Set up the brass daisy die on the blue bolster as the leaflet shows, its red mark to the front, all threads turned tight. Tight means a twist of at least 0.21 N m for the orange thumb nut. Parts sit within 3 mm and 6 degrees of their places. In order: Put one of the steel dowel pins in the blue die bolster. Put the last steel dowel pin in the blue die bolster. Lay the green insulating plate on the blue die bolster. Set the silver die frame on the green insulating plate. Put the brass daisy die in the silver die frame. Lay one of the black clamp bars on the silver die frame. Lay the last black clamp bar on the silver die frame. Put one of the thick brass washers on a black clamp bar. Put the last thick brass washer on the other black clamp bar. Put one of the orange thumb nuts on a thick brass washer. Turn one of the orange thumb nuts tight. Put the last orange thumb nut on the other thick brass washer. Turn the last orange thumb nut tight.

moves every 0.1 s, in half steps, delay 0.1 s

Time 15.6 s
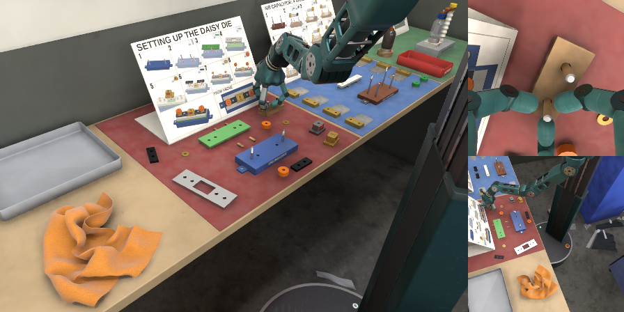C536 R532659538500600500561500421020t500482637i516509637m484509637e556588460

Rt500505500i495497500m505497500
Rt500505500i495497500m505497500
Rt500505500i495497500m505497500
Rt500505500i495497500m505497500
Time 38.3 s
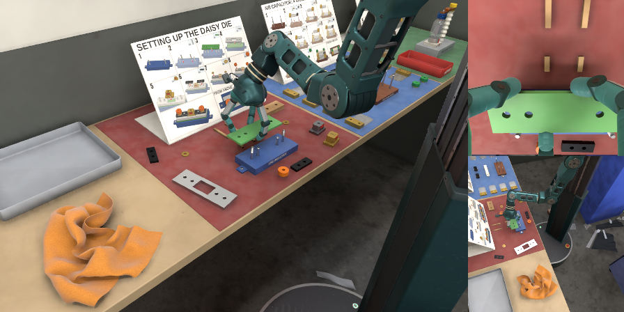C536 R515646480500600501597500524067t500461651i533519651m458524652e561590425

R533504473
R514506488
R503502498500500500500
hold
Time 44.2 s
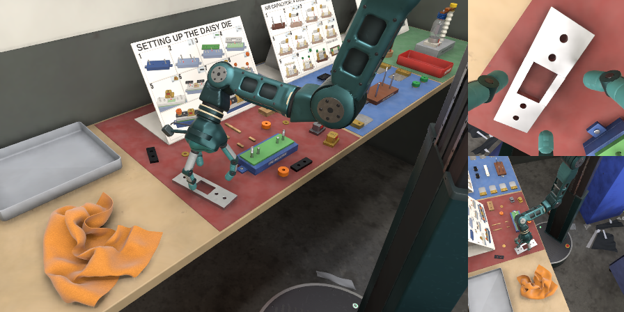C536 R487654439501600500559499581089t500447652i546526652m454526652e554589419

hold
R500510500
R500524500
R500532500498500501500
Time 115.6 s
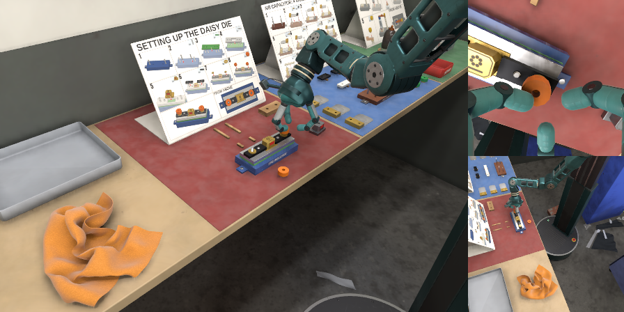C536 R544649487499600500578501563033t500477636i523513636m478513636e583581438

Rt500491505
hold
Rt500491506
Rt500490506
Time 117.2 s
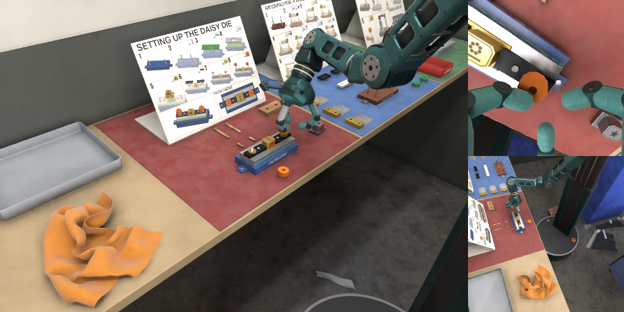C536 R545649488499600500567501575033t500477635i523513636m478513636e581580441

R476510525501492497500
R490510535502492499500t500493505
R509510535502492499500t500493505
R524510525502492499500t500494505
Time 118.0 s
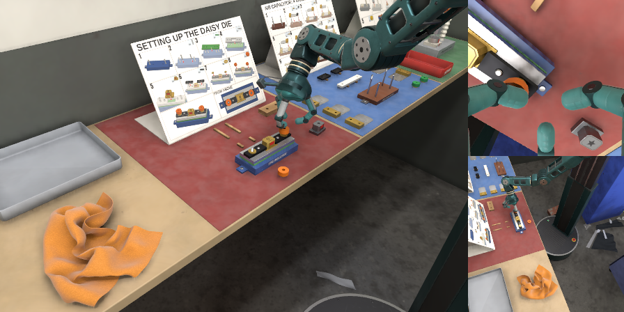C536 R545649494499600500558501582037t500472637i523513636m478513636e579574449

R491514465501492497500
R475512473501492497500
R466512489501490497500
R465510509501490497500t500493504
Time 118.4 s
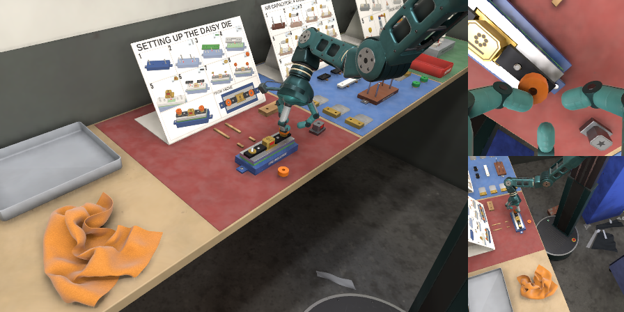C536 R544649489499600500553501585033t500477635i523513636m478513636e579577445

R473510525501492497500t500492505
R490510535502492499500
R508510533502492499500
R525512524502492499500t500495505
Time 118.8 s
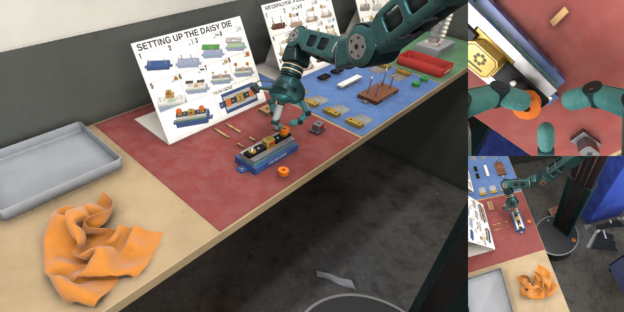C536 R540649492499600499548501588036t500473635i523513636m478513636e575571452

R533512507502492499500
R534514487501492497500t500499504
R524514472501492497500
R509514463501492497500t500499503
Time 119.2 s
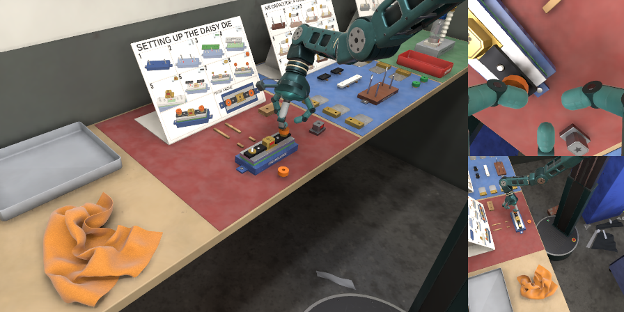C536 R544649494499600500543501590037t500472636i523513636m478513636e576571453

R490512463501492497500
R474512472501492497500
R466510489501490497500t500494505
R465510509502490499500t500493505
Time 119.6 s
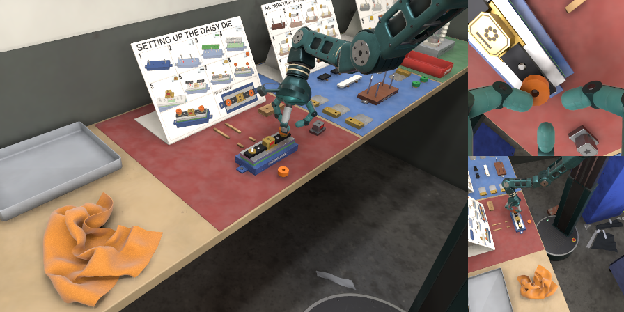C536 R543650489499600500538501592034t500477635i523513636m478513636e577574448

R474510527502492499500
R488510537502492499500t500493505
R506510534502492499500t500494505
R524512525502492499500
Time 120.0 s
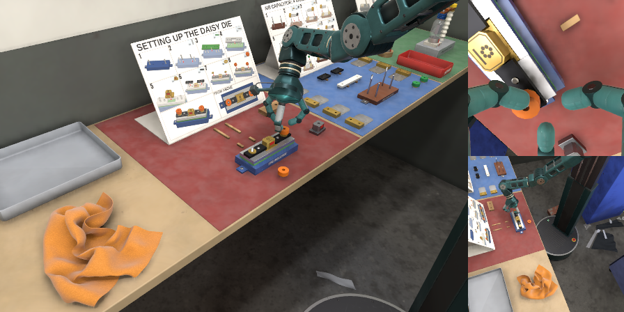C536 R539649491500600499533501594036t500473636i523513636m478513636e571566456

R530508516t500500503
R523500509503498498500t500502503
R506496484t500503502
R489496447
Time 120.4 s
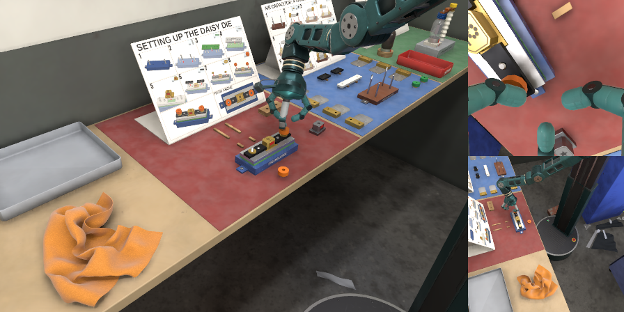C536 R542649496499600499528501596038t500470638i523513636m478513636e572565458

R481504431t500502500
R486512454t500502498
R494520484t500501498
R500522500t500501498
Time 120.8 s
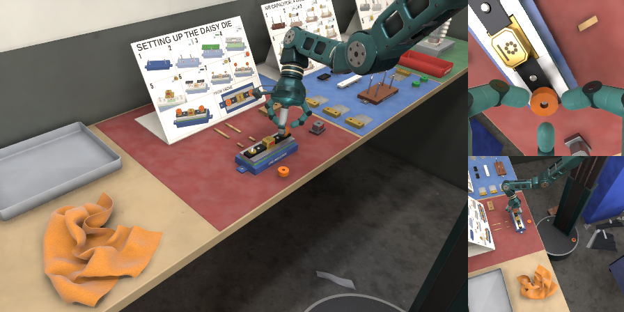C536 R540649486500600500528500596036t500473639i523513636m478513636e574575446

R501516504
R501508502
hold
hold
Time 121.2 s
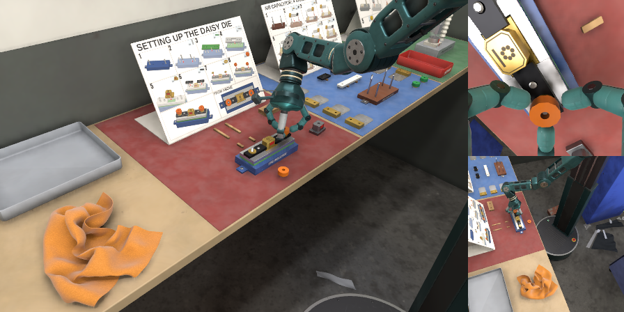C536 R540652486500600500528500596035t500474637i523513636m478513636e574574447

hold
hold
Rt500502500i498499501m501499501
Rt500508500i494496501m506496501
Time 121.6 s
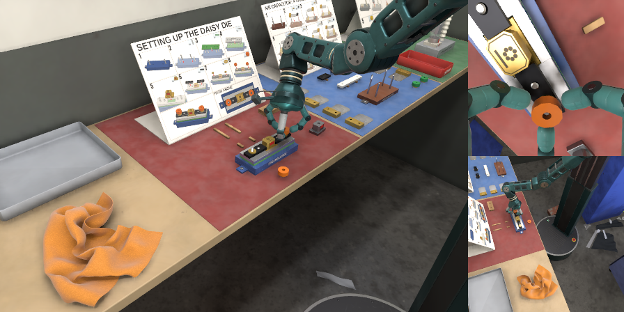C536 R540652486500600500528500596035t500474637i523513636m478513636e574574447

Rt500509500i492496500m508496500
Rt500503498i495497497m505497497
Rt500506495i490494492m510494492
Rt500511491i484491486m516491486
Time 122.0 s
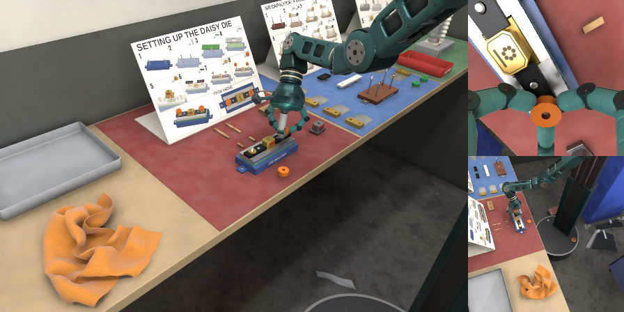C536 R540652486500600500528500596025t500480637i518511637m482511637e574574447

Rt500512492i484491487m517490487
Rt500511493m516491488
Ri485491489
hold
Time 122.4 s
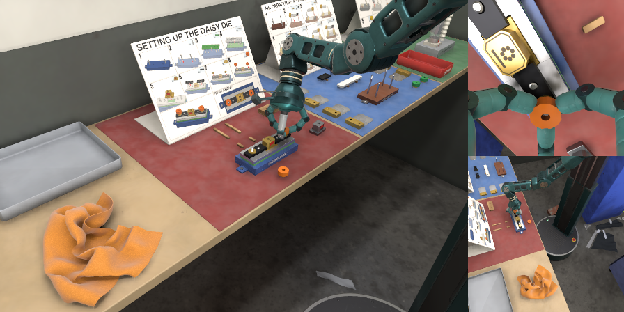C536 R540653486500600500528500596022t500481635i517510635m483510635e574574447

hold
R499496498500536500500
R500496500500574500500
R499496498501594502500
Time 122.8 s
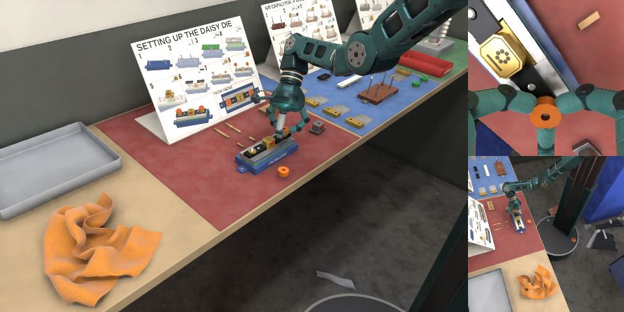C536 R540653486500600500543500590022t500481635i517510635m483510635e575575447

R499498498501594502500
R499498498501594502500
R499496498500594500500
R499496498500594500500
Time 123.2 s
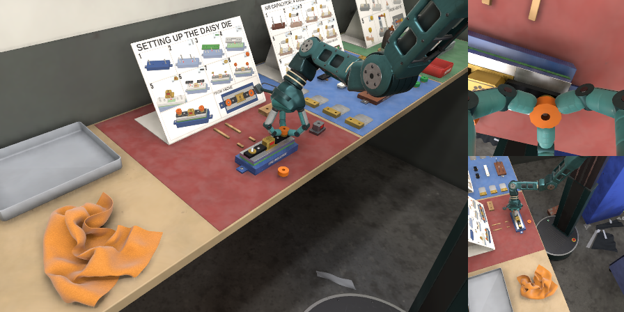C536 R540653486500600500585500552022t500481635i517510635m483510635e582582437

R499496498502592499500
R497496499503580501500
R497496499503564501500
R498498501503542501500
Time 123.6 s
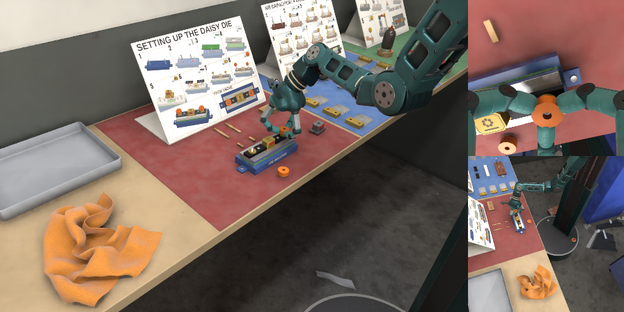C536 R540653486500600499600500493022t500481635i518510635m483510635e586587426

R501498502500524500500
R501498502500514500500
R501498502500512500500
R501498502502514499500
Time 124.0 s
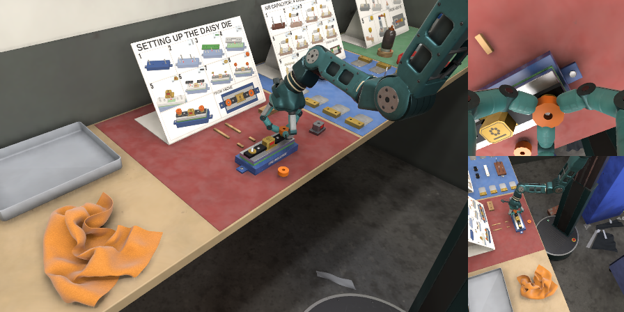C536 R540653486500600500596500473022t500482635i518510635m484509635e587588423

R501498502500514500500
R501498502500512500500
R503498501500512500500m514492490
R503498501500510500500
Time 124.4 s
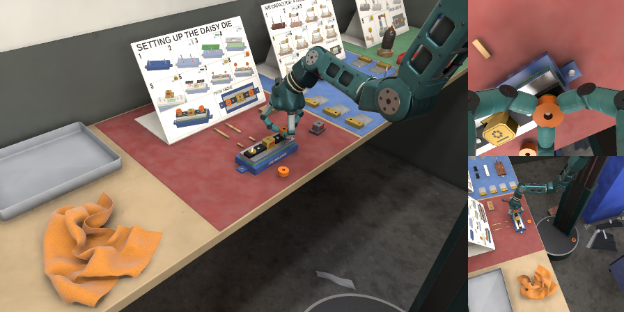C536 R540653486500600500594500466022t500482635i518510635m484509635e587588422

R503498501500510500500
R503498501500510500500
R503498501500512500500
hold
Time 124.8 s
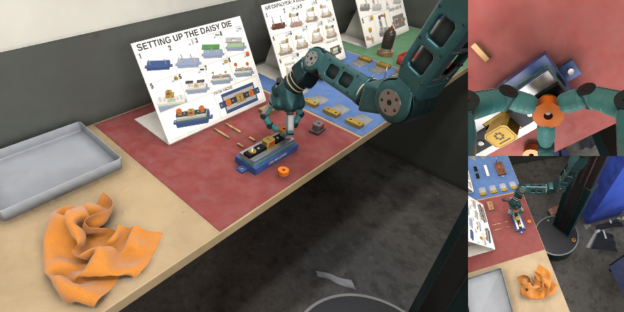C536 R540653486500600500593500462022t500482635i518510635m484509635e587588421

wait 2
Rt500505497i491495495m508496496
Rt500501500i499500500m501500500
Rt500499500i501500500m499500500
R502500499t500499499
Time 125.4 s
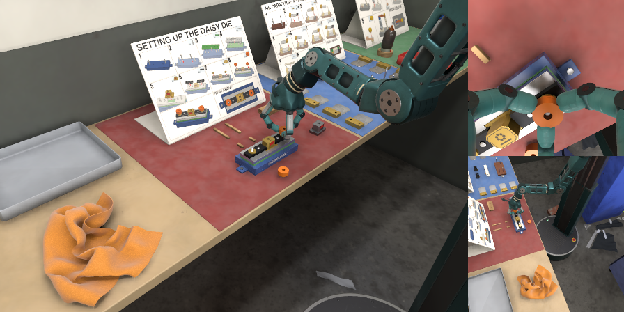C536 R540652486500600500591500460024t500481636i518511636m482510636e587588421

Rt500498499i501501499m499500499
Rt500498499i502501499m499501499
Rt500497499i503502499m497501499
Ri502501500
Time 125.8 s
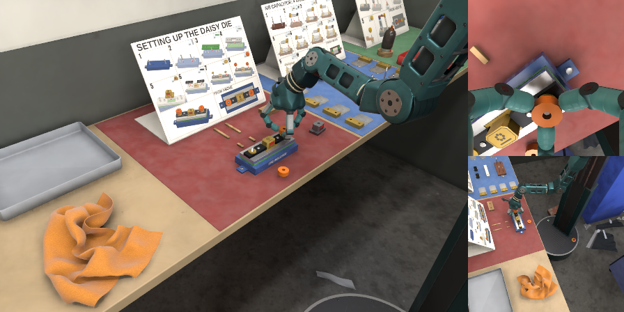C536 R540652486500600500591500459028t500478635i520512635m481511635e587588421

Rt500498501
Ri500500501m499501501
Rt500499501
Ri500500501
hold
Rm499500501
hold
R499490498
R499472496500498500500
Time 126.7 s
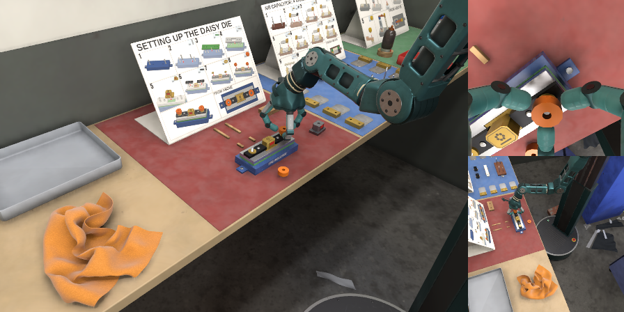C536 R540652486500600500591500459034t500475636i522513636m478513636e587588421

R499464481500488500500t500496501i503502500m497502500
R498474453500474500500
R496492433500464500500t500497500
R495508427500460500500
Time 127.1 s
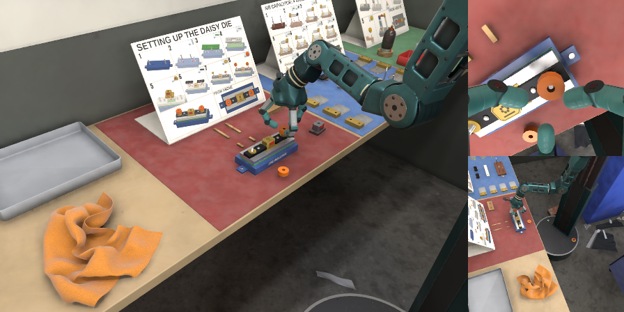C536 R539647480500600500595500470040t500471637i524514636m475514637e589589418

R494516430500460500500
R495520431499458498500
R496524433497458499500
R495528434498460501500
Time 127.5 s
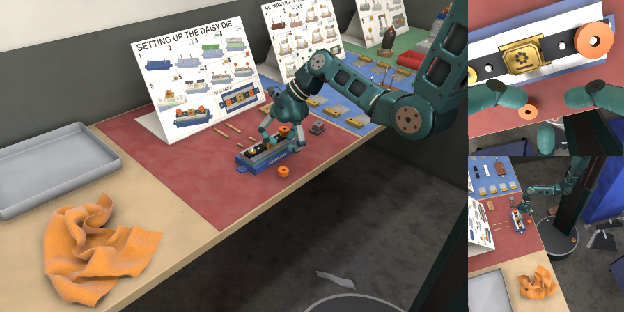C536 R539650465500600501600500499041t500471636i525514636m475515637e592590410

R496530443498464501500
R496532455500472500500
R498526472500482500500
R499514488
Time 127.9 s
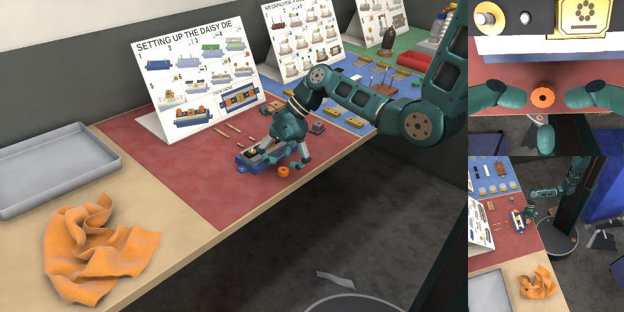C536 R538655455500600501598500520041t500471636i525514636m475515637e594591406

R499504498
hold
R500500500
R500506500
R500516500497500499500
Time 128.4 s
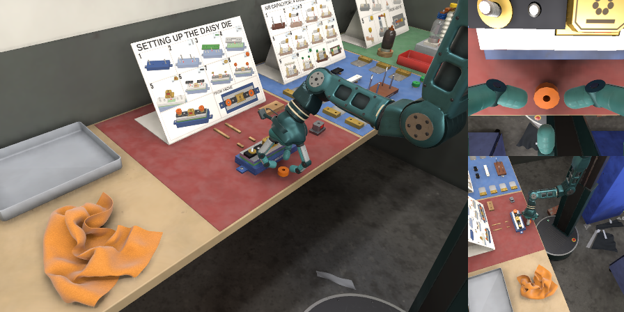C536 R538657454500600501597500524041t500471636i525514636m475515637e595591406

R499524503
R499530503
R500528500
R500522500
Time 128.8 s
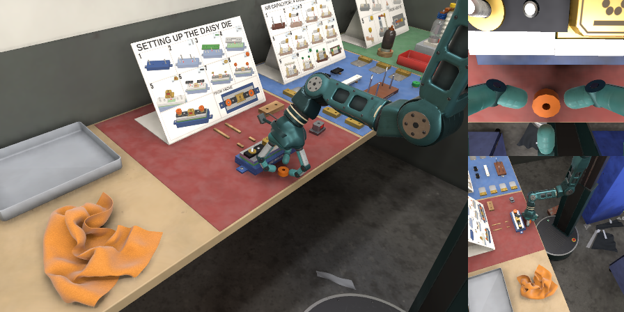C536 R538662454500600499597500524041t500471636i525514636m475515637e594591407

R500514500
hold
hold
hold
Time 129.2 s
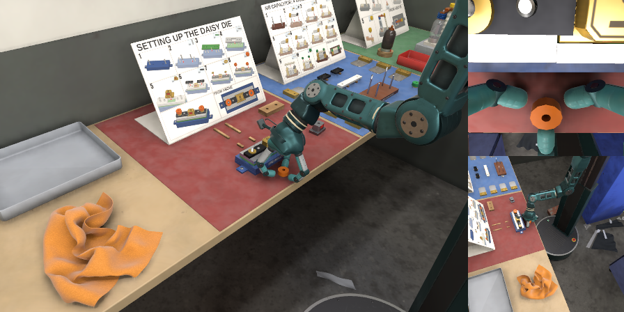C536 R537665454500600499597500524041t500471636i525514636m475515637e593591408

Rt500507500i495497500m505497500
Rt500513500i490494500m510494500
Ri490494500m511494500
Rt500500499i498499498m502499498
Rt500500497i497498496m503498496
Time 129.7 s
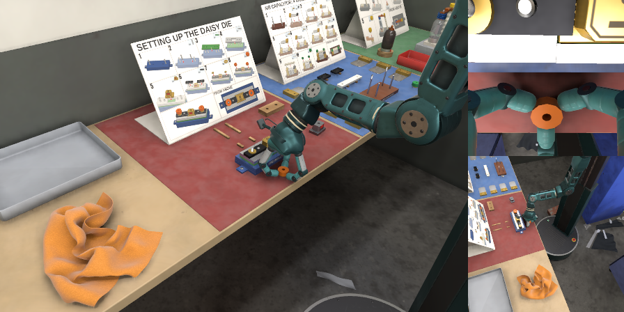C536 R537665454500600499597500524025t500481637i518511637m481511638e593591408

Rt500503496i494497494m506496494
Ri494497496
Rt500505499i493496497m507496497
hold
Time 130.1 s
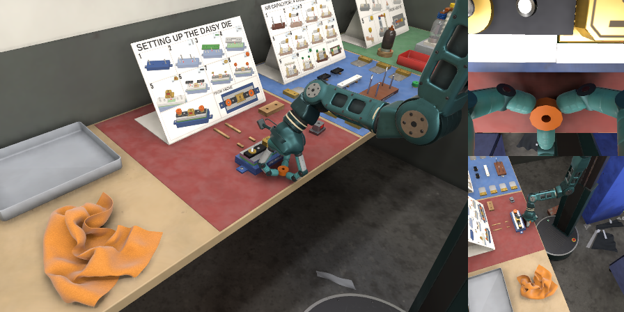C536 R538665454500600499597500524024t500480635i518510635m482510635e593591408

Rt500504498
Rt500504497m507496496
R500490500
R500472500
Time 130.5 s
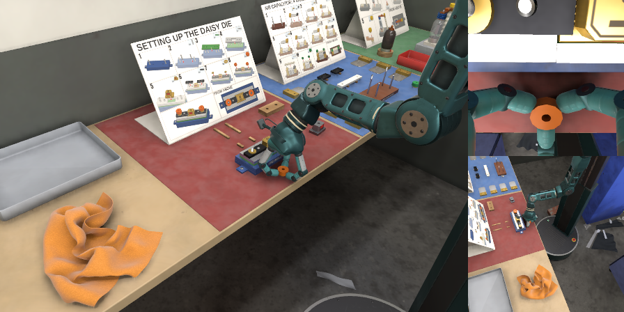C536 R538665454500600499597500524024t500480635i518510635m482510636e593591408

R492452503500488500500
R478436510500468500500
R463436517500450500500
R455450523500438500500
